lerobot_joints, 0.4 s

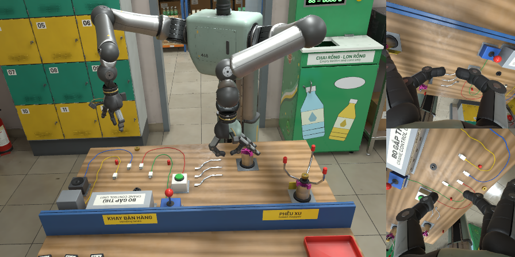R joints 116 41 -122 101 -72 16 -98, 542 -259 301, 0 1 -100, -41 -91 -1, 46, tips 0 -33 145, 23 100 132, 0 31 146, -23 103 129. L joints 119 39 -127 104 -67 17 -80, 531 249 297, -1 0 -100, 62 -78 0, 16, tips 0 18 129, 23 -102 130, 0 -16 130, -23 -102 130. Torso joints 904. Base. Camera 1421 680 996, -73 -46 -51, -51 86 -5
{"right_j1.pos": 115.8, "right_j2.pos": 41.2, "right_j3.pos": -122.0, "right_j4.pos": 101.4, "right_j5.pos": -71.8, "right_j6.pos": 15.9, "right_j7.pos": -98.5, "right_grip.pos": 37, "right_thumb_x.pos": 0.0, "right_thumb_y.pos": -32.8, "right_thumb_z.pos": 145.2, "right_index_x.pos": 23.0, "right_index_y.pos": 99.7, "right_index_z.pos": 131.8, "right_middle_x.pos": 0.0, "right_middle_y.pos": 31.0, "right_middle_z.pos": 146.4, "right_ring_x.pos": -23.0, "right_ring_y.pos": 102.7, "right_ring_z.pos": 129.1, "left_j1.pos": 119.0, "left_j2.pos": 39.2, "left_j3.pos": -127.2, "left_j4.pos": 104.2, "left_j5.pos": -67.2, "left_j6.pos": 17.4, "left_j7.pos": -80.5, "left_grip.pos": 13, "left_thumb_x.pos": 0.0, "left_thumb_y.pos": 17.7, "left_thumb_z.pos": 129.1, "left_index_x.pos": 23.0, "left_index_y.pos": -102.3, "left_index_z.pos": 129.6, "left_middle_x.pos": 0.0, "left_middle_y.pos": -15.9, "left_middle_z.pos": 130.4, "left_ring_x.pos": -23.0, "left_ring_y.pos": -102.3, "left_ring_z.pos": 129.5, "t1.pos": 903.5, "forward.pos": 0.0, "left.pos": 0.0, "turn_left.pos": 0.0}

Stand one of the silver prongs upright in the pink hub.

{"right_j1.pos": 115.8, "right_j2.pos": 41.2, "right_j3.pos": -122.0, "right_j4.pos": 101.4, "right_j5.pos": -71.8, "right_j6.pos": 15.9, "right_j7.pos": -98.5, "right_grip.pos": 37, "right_thumb_x.pos": 0.0, "right_thumb_y.pos": -32.7, "right_thumb_z.pos": 145.2, "right_index_x.pos": 23.0, "right_index_y.pos": 103.7, "right_index_z.pos": 127.9, "right_middle_x.pos": 0.0, "right_middle_y.pos": 31.2, "right_middle_z.pos": 146.4, "right_ring_x.pos": -23.0, "right_ring_y.pos": 103.1, "right_ring_z.pos": 129.3, "left_j1.pos": 110.7, "left_j2.pos": 40.3, "left_j3.pos": -122.2, "left_j4.pos": 111.8, "left_j5.pos": -65.2, "left_j6.pos": 10.1, "left_j7.pos": -47.2, "left_grip.pos": 13, "left_thumb_x.pos": 0.0, "left_thumb_y.pos": 17.9, "left_thumb_z.pos": 128.8, "left_index_x.pos": 23.0, "left_index_y.pos": -102.0, "left_index_z.pos": 129.4, "left_middle_x.pos": 0.0, "left_middle_y.pos": -16.0, "left_middle_z.pos": 130.7, "left_ring_x.pos": -23.0, "left_ring_y.pos": -102.0, "left_ring_z.pos": 129.4, "t1.pos": 903.5, "forward.pos": 0.0, "left.pos": 0.0, "turn_left.pos": 0.0}
